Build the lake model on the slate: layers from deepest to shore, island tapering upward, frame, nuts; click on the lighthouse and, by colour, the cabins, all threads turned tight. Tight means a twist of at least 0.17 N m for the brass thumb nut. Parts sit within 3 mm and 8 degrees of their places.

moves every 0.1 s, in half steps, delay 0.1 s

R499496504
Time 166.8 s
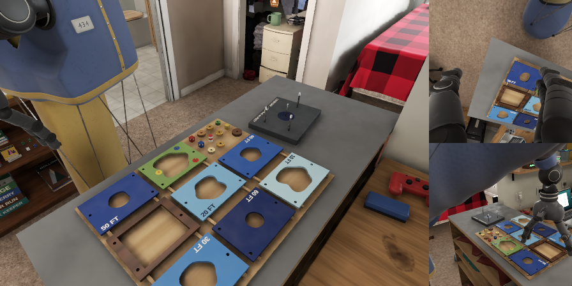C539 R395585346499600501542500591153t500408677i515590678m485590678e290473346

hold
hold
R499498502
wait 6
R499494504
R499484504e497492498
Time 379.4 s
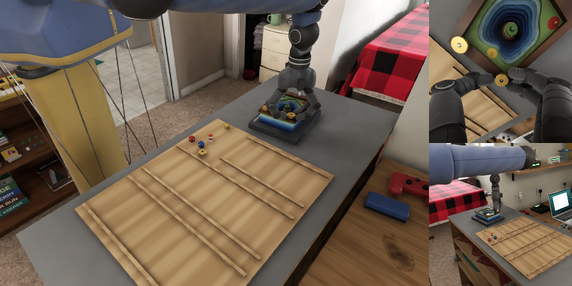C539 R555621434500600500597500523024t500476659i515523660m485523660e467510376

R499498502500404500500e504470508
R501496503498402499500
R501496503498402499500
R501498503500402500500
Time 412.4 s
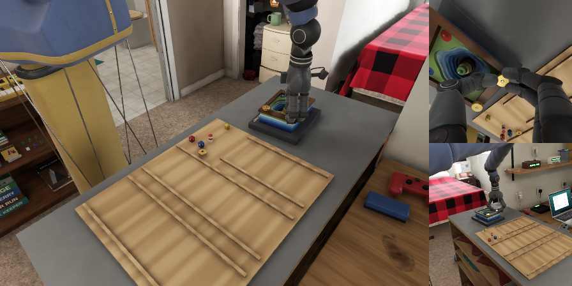C539 R556621434500600500490500400009t500484657i515511658m485519659e473479388

R495498504500598500500m500485493
R495498504500596500500i500489495
R495498504500586500500
R494498506500586500500e501530496
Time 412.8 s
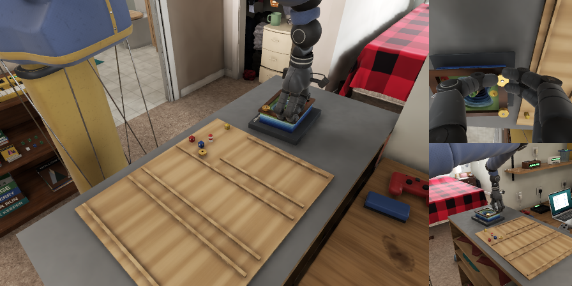C539 R556621434500600500422500437008t500484658i515511659m485518659e471490381

R494498506502590501500e501526498
R496498507502596501500
R496498507500598500500
R496498507499598502500
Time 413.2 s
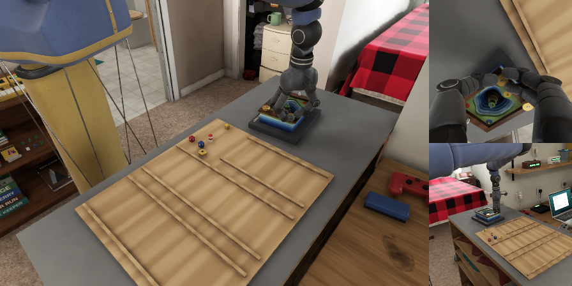C539 R556621433500600500400500494008t500484658i515511659m485518659e470494380

R497500508500598500500
R499498509500592500500
R499498509502576501500e506500506
R501500510500560500500e511468517
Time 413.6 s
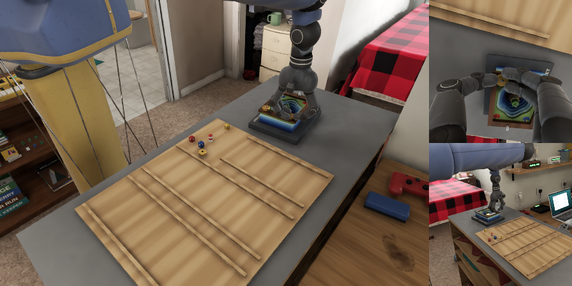C539 R555621433500600500420500559008t500484658i515511658m485518659e468502377

R501498510500554500500e507476514
R502498511500548500500e506502506
R503498509500536500500e504512505
R503498509500524500500e504510505
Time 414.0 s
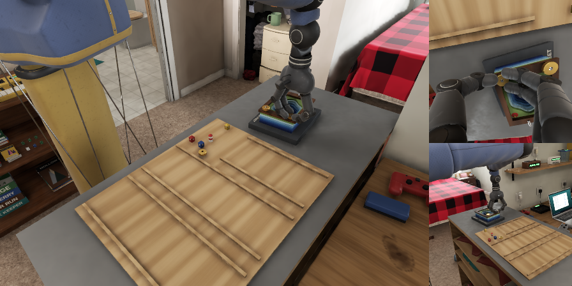C539 R555621433500600500449500586008t500484658i515511658m485518660e469498378

R502498508500520500500e504502508
R502498508500518500500
R502498508500518500500e507494512
R500498507500522500500
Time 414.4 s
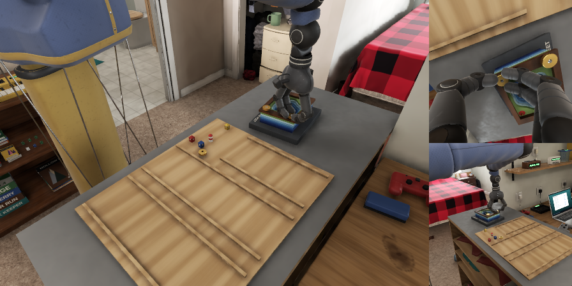C539 R555621433500600500459500591008t500484658i515511658m485518659e469497378

R500498507500534500500e504504508
R499498504502544501500
R499498504500550500500e502512501
R499498504500552500500
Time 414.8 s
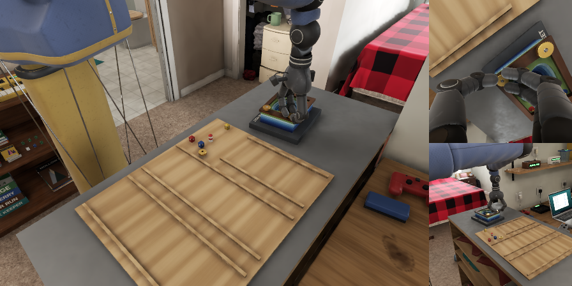C539 R555621433500600500485500599008t500484658i515511658m485518660e469497378

R499498504500550500500t500516490i500490496m500485492e504504508
R501498503500552500500e505488511
R501498503500552500500
R499498502500548500500
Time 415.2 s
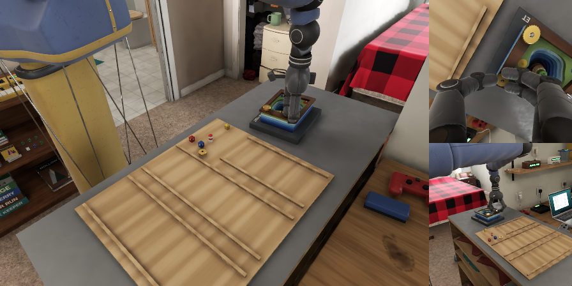C539 R555621434500600500523500597008t500484658i515511659m485518660e469496379

R499500502502536501500e501514498
R500500500500524500500
R500500500500520500500e502502504
R499498502500518500500e502496504
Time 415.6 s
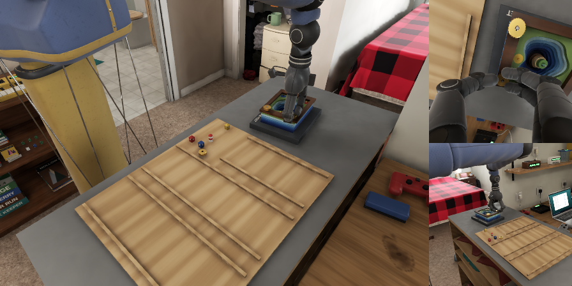C539 R555621434500600500547500588008t500484658i515511659m485519660e469497378

R499498502500518500500e504490508
R499500502500518500500
R499500502500518500500
R497500501500518500500i500491496m500484491
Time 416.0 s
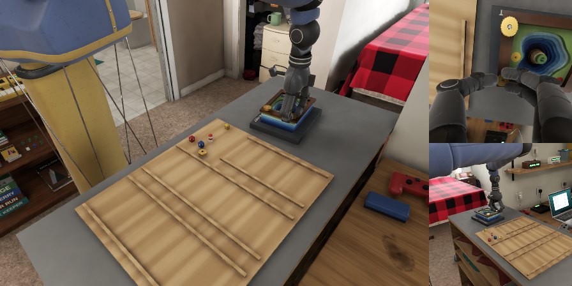C539 R555621434500600500556500583008t500484658i515510659m485519660e469495379

R500500500500518500500
R500500500500518500500
R500500500500518500500e502504504
R500500500500518500500
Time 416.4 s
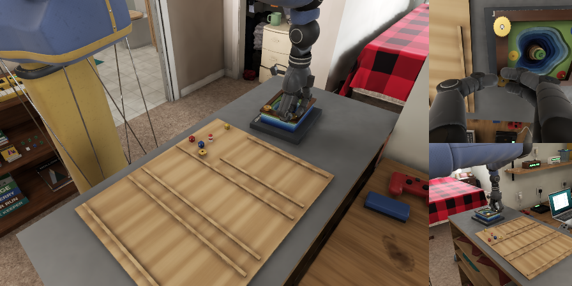C539 R555621434500600500566500575008t500484658i515509659m485520660e469497378

R499500502500518500500i500493497m500482490
R499500502500518500500
R498498499500518500500t500517490i500493497m500481490
R498498499500518500500
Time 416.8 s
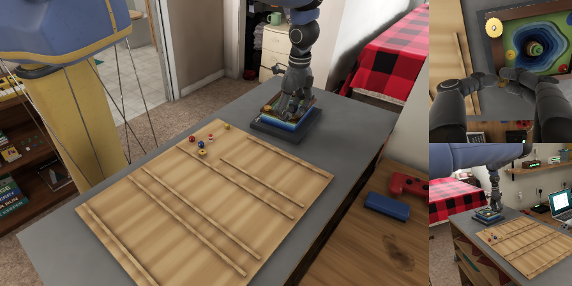C539 R555621434500600500575500566006t500485658i515507658m485520660e469497379

R498498499500518500500
R498498499500522500500e502494504
R497498501500534500500i500496498m500479489e504484508
R497498501500542500500
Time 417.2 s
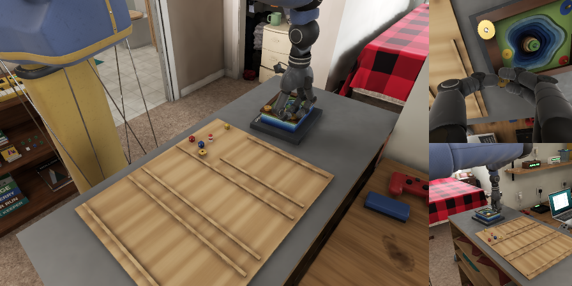C539 R555621434500600500584500554005t500486658i515505658m485521660e469497378

R499500502502536501500
R497500501502524501500i500499500
R499500502500518500500
R499500502497518501500i500500502
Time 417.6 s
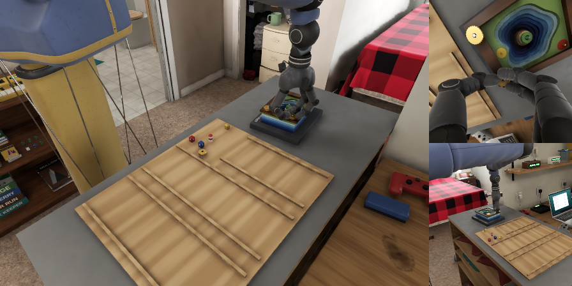C539 R555621434500600501594500533003t500486658i515504656m485520660e469498378

R499500502499518502500e506496509
R499500502500522500500e504488508
R499500502500534500500t500516489i500502503m500479488e502494504
R501500503500542500500
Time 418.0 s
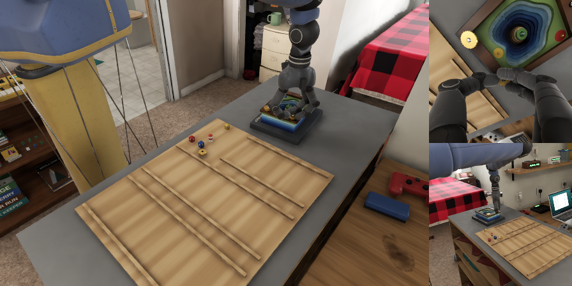C539 R554621434500600500598500518003t500486658i515503656m485520660e469496378

R501500503500536500500i500504504
R499498502500486500500
Ri500506506m500479488
Rt500517489i500503505m500478487
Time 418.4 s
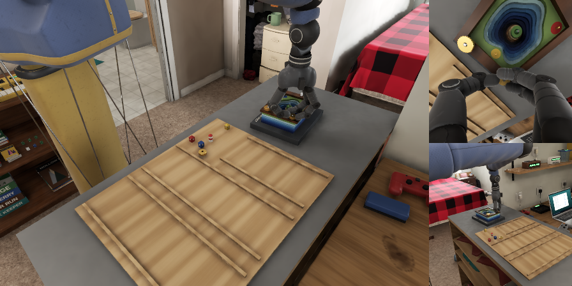C539 R554620434500600501599500512002t500487658i515503656m485520661e469497378

hold
hold
R499500504498502499500
R499500504498506499500
R499500504498510499500t500516488i500503505m500477485
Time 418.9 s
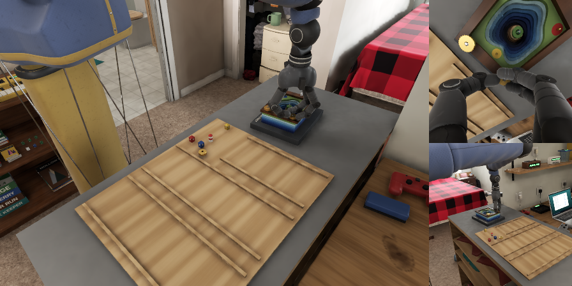C539 R554620434500600501599500511002t500487658i515503656m485521661e469497378

R499500504498510499500
hold
Ri500505506m500476485
hold
hold
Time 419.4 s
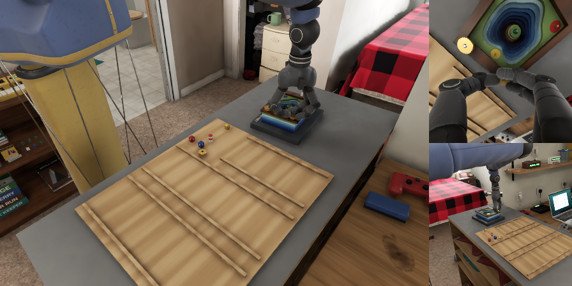C539 R555620434500600501600500506002t500487658i515502657m485521662e469497378

R499498502500500500500
hold
hold
Ri500506507m500476484
R498498503500500500500
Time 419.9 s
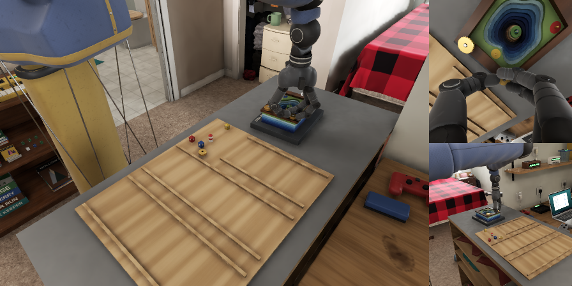C539 R555620434499600501600500507002t500487659i515502657m485521662e469497378

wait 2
Ri500507507m500475483
Rt500512492i500505505m500482490
R499498502t500504498i500501502m500494498
Rt500499500i500501500m500501500
Rt500497500i500503500m500502500
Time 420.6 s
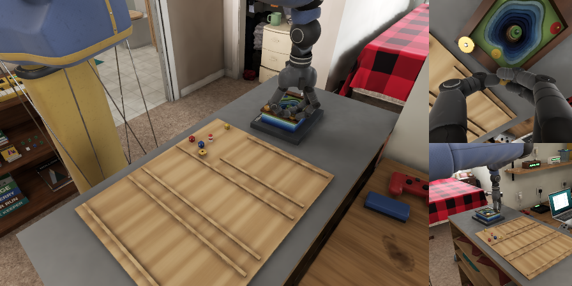C539 R554620434499600502600501507002t500487659i515502657m485521662e469497378

Rt500496500i500504500m500503500
Rt500495500i500507501m500504500
Rt500491500i500520503m500509499
Ri500524504m500508498
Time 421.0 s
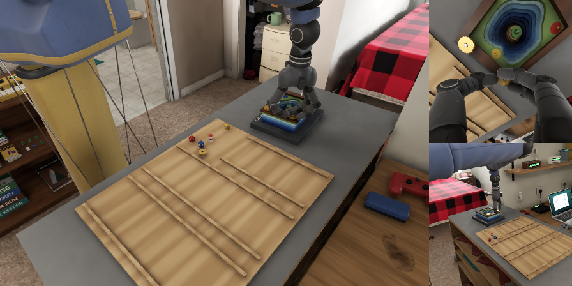C539 R554620434499600501600501507009t500483659i515504656m485525662e469497378

Ri500524504m500503499
Ri500517503m500497499
Ri500502501m500493500
Ri500494500m500492500
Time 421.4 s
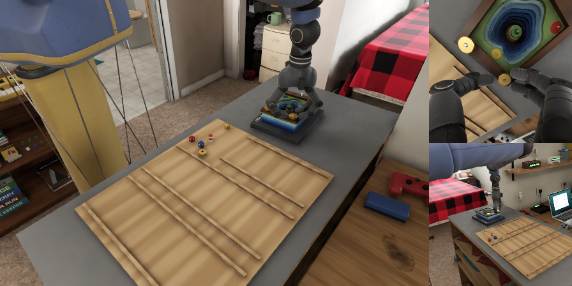C539 R555620434499600501600501507032t500476659i515529660m485530660e469497378

hold
Ri500495500
hold
Rm500498499
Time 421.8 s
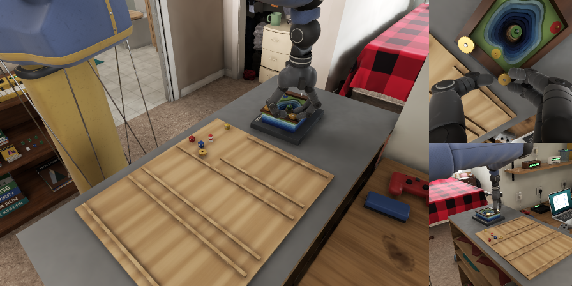C539 R555620434499600501600501507026t500476659i515523660m485524661e469497378

R503498502498502499500
R508496503497504498500
R505482503
R496466502e501464506
R481456497500504500500e493448496
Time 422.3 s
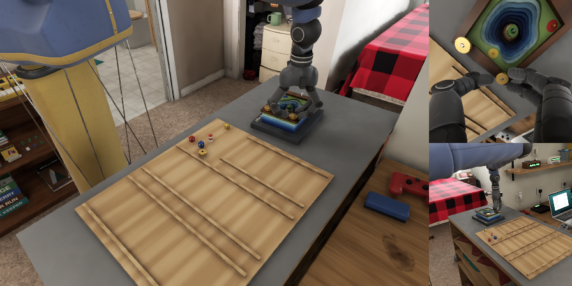C539 R556619434500600500600500505024t500476659i515523660m485522660e469497379

R461452491500508500500e479458474
R428470479500514500500e460482445
R402490471502520501500e444500425
R384498465502524501500e436506419
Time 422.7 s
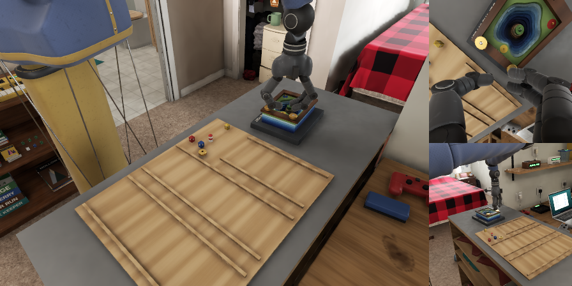C539 R547611431501600500600499499024t500476659i515523660m485522660e463487372

R379498466501526503500e432506422
R378498468501526503500
R378498468499526502500
R377496465499526502500e418510427
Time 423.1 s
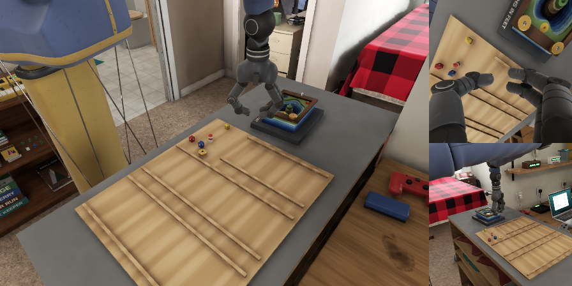C539 R521611423501600500598499480024t500476659i515523660m485522660e447487353

R377502465501524503500e415508430
R385516468501524503500e419516437
R399536472501522503500e432530451
R428560482501514503500e458542470
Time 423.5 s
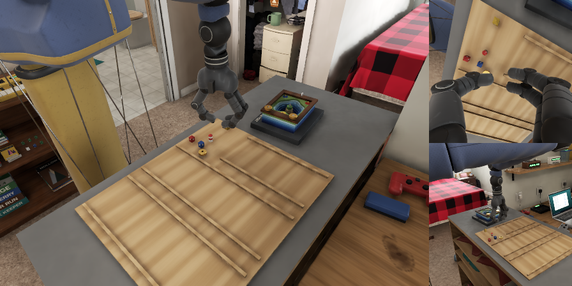C539 R494612415501600500592499462024t500476659i515523660m485522660e429489338

R457572489501508503500
R481558497499504502500
R492536502
R496516502
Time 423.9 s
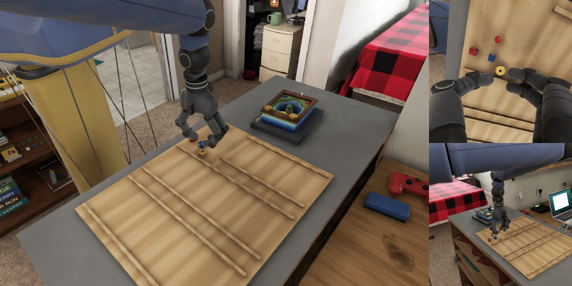C539 R484627412500600500589500454024t500476659i515523660m485522660e423499334

hold
hold
hold
R499510502
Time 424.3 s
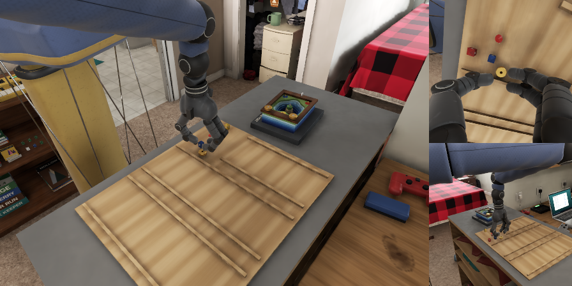C539 R483628412500600500589500454024t500476659i515523660m485522660e423500334

R496524502
R496530502
R498532503e502520501
R498526503
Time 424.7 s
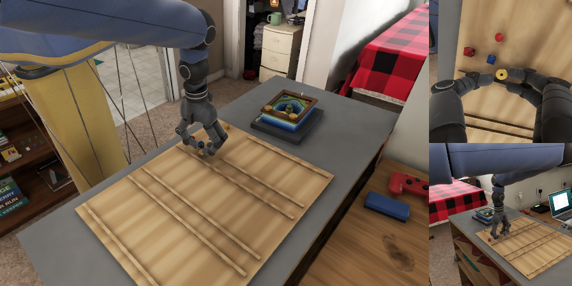C539 R483633412500600500589500455024t500476659i515523660m485522660e424503334

R501516503
R499508502
hold
hold
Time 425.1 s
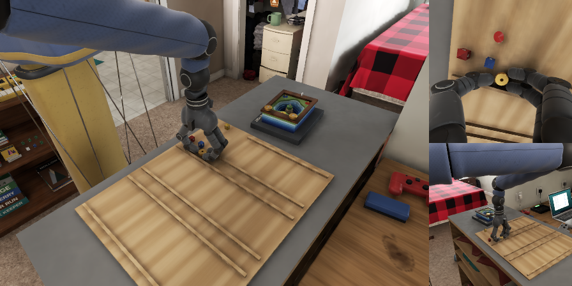C539 R483638412500600500589500455024t500476659i515523660m485522660e424505335

Rt500504500i500495500m500495500
hold
Rt500504500i500495500m500495500
Rt500503500i500495500m500495500
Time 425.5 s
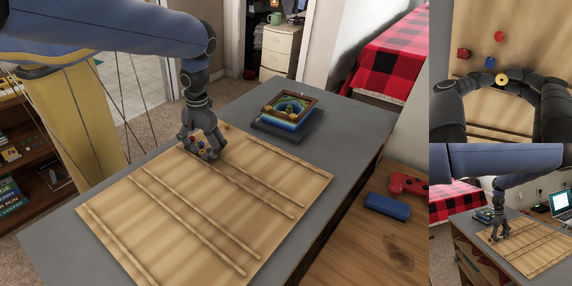C539 R483638412500600500589500455017t500479659i515519660m485518660e424505335

Rt500498500i500499500m500495500
Rt500500499i500499499m500500499
Rt500502498i500499498m500500498
Rm500500499
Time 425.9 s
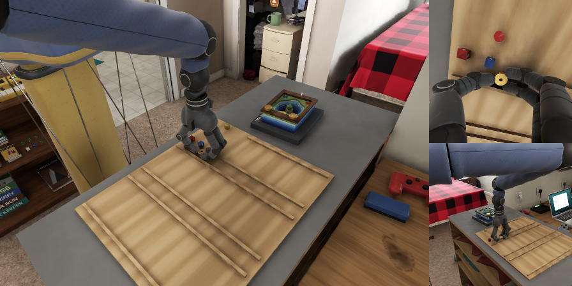C539 R483638412500600500589500455016t500478658i515517660m485516660e424505335

hold
Rt500503499i500498500m500498500
hold
Rm500497499
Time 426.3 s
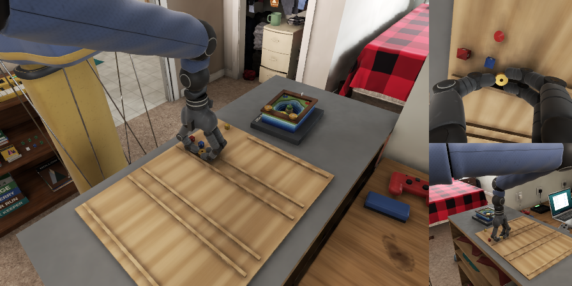C539 R483638412500600500589500455014t500480658i515517660m485516660e424506335

Rt500503499i500497499
Rm500497499
Ri500497499
Rm500497499
hold
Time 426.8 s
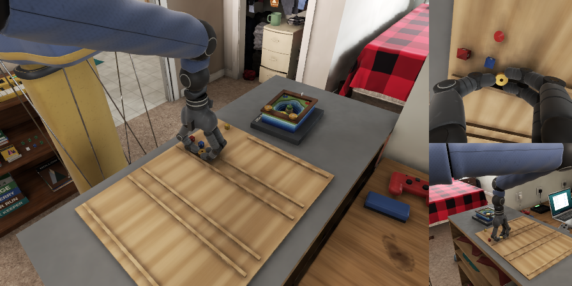C539 R483638412500600500589500455013t500480658i515516660m485516660e424506335

hold
R498486503
R498468503
R501440503500498500500
R506418506500492500500e490448493
